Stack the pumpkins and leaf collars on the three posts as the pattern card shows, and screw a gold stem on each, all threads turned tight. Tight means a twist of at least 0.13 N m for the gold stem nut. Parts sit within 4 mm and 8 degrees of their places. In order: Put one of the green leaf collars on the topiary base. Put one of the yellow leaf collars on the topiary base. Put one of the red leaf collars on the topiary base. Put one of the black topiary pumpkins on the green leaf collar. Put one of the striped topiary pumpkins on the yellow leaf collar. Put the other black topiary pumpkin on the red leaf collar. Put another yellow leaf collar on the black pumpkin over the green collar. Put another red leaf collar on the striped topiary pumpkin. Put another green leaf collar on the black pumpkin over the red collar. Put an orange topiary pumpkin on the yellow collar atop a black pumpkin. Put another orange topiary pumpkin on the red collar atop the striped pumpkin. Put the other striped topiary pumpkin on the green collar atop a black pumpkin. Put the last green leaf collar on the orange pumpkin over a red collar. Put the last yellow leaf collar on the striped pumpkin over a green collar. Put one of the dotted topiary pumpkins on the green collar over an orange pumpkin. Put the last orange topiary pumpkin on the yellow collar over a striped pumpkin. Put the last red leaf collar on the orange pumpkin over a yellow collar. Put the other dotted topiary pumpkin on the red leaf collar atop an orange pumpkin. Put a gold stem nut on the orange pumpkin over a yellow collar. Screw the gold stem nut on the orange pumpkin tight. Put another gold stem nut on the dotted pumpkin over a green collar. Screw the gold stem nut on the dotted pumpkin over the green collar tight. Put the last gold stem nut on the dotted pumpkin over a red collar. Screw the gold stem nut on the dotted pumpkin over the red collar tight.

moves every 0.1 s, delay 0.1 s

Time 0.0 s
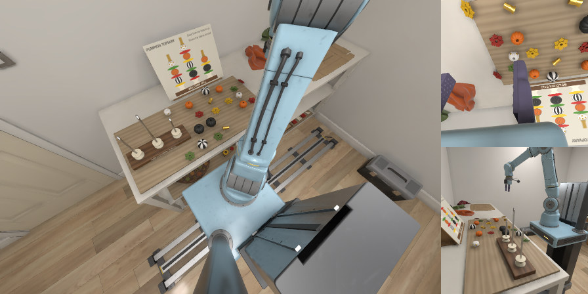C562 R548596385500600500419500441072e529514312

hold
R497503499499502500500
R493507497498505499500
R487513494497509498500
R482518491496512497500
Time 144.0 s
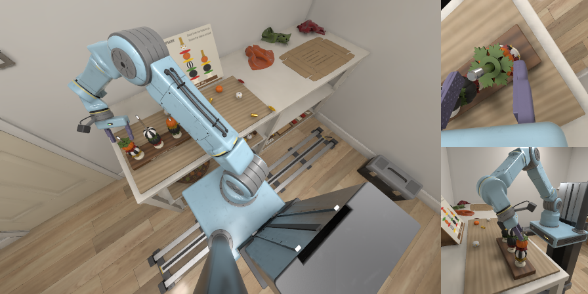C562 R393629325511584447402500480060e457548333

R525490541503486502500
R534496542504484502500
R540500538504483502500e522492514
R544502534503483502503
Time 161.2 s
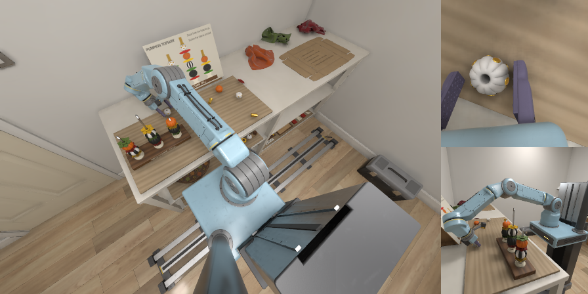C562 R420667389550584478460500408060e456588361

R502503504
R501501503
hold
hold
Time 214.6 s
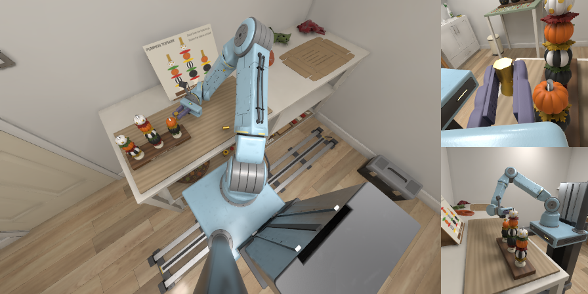C562 R451621352445489417417501556017e525562375

hold
R490500503
R480500505
R476500506
R479500506
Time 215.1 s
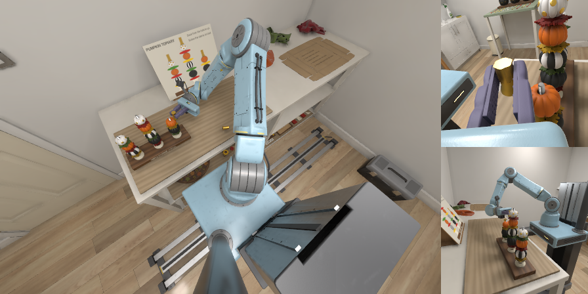C562 R446621353445490417417501555017e520563376

R485501505
R490502503
R496503501
R499506500
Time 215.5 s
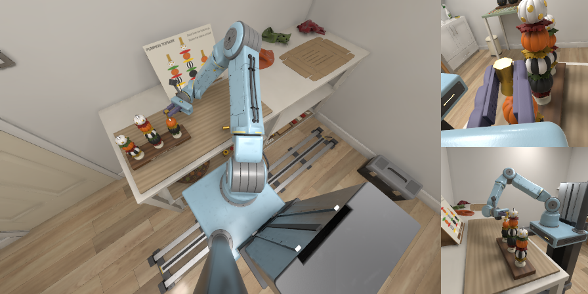C562 R439622355445490417417500556017e517565377

R500507500
R500508500
R500507500
R500506500
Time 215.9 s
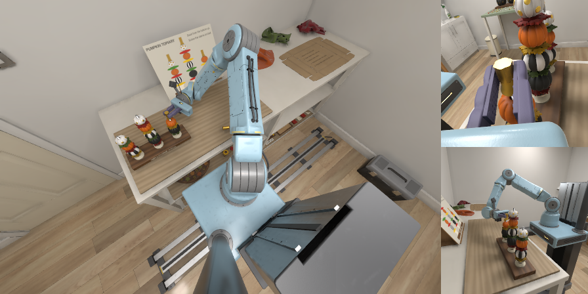C562 R439624355445489417417501556017e516567378

R500503500
hold
hold
R500500500500500501510
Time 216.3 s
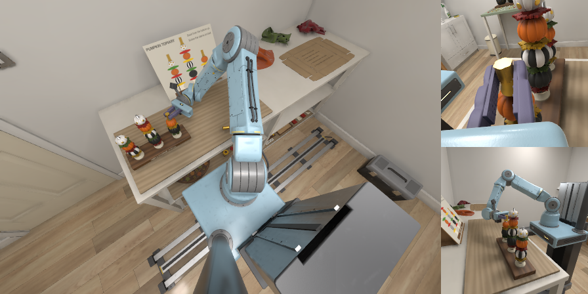C562 R439626355445490417417501556017e516568378

hold
R500500500500500500500
hold
R500500500
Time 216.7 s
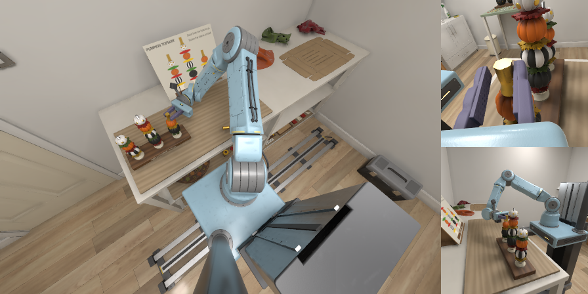C562 R439626355445489417417500556027e516568378

R498500502
R497500502503500498500
R498500501507500495500
R499500500513500491500
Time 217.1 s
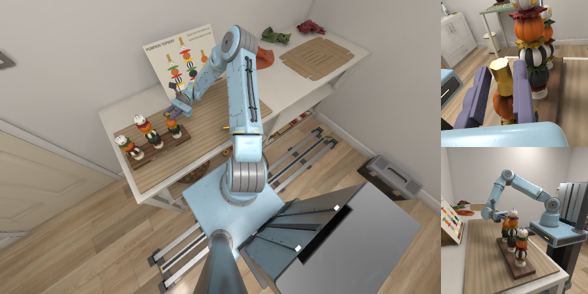C562 R439626355444493417417500556027e515568378

R500502500519500487500
R500502500524499484500
R500502499526498483500
R500502499527492484500
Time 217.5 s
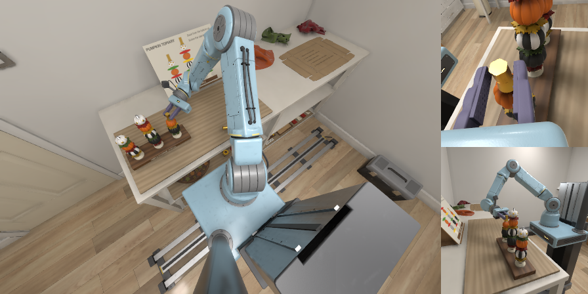C562 R438627356447528420416500555027e510552368

R501502498526481486500
R500502497524470489500
R500502496522462493500
R501502496520457497500
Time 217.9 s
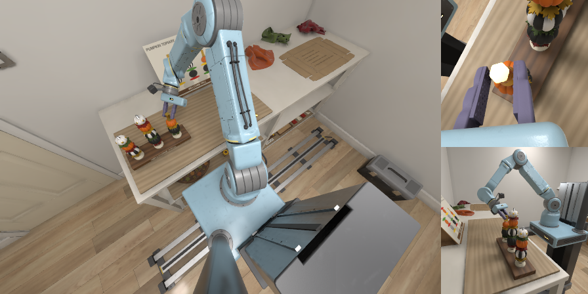C562 R439627354487568428401499517027e495540354

R502501496519455500500
R503501496517454503500
R503501495515453505500
R504501496514451507500
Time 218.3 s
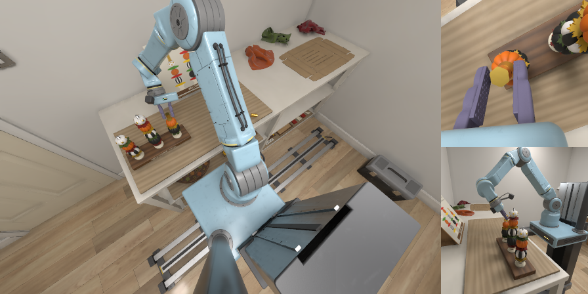C562 R440628353525585453413499451027e486537346

R504500497512451509500e499486482
R505500498509451511500
R505501499506452512500
R505500498504451513500
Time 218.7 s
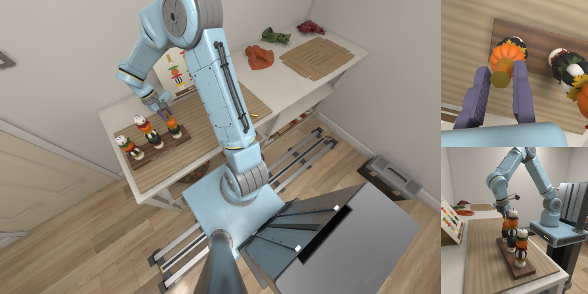C562 R442628352533593485459499409027e487533340

R505500499502451514500
R505500501500452514500
R505500502497452514500
R504499503494452513500e532496507
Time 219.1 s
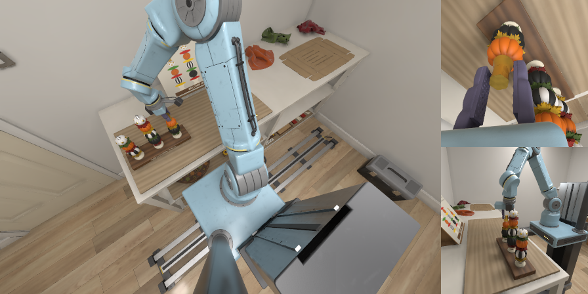C562 R444628352516599505532500405027e495526335

R504499503493453511500e532503516
R504500504494453507500
R503500505496450503500
R502500506498450501500
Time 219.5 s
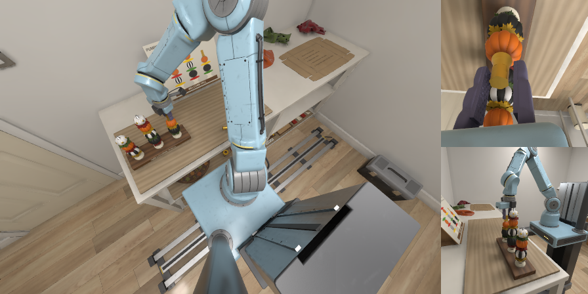C562 R445628354500600501591500459027e509527342

R501500506499453501500
R501500504500460500500
R500500503500469500500
R499501502500480500500
